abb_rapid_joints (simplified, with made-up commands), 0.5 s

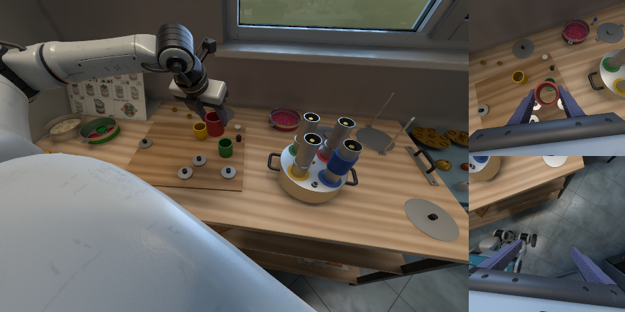R joints 18 108 8 132 -59 98 -138, 270 -349 305, 0 0 -100, 0 -100 0, 128. L joints 96 78 -90 125 -109 82 64, 463 363 218, 43 12 -89, 27 -96 0, 58. Torso joints 371. Base. Head 36 49. Camera 133 46 557, 53 39 -75, 59 -81 0
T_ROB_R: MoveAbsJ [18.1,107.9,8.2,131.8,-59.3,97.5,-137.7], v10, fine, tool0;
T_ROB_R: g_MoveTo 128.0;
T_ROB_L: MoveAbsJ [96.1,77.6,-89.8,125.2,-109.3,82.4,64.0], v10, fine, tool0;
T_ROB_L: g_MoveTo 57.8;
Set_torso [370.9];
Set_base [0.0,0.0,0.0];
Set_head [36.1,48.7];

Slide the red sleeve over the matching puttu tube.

T_ROB_R: MoveAbsJ [18.1,107.9,8.2,131.7,-59.2,97.6,-137.8], v10, fine, tool0;
T_ROB_L: MoveAbsJ [98.8,54.2,-86.9,113.7,-107.2,89.4,72.5], v300, fine, tool0;
T_ROB_L: g_MoveTo 47.7;
Set_head [36.0,48.7];
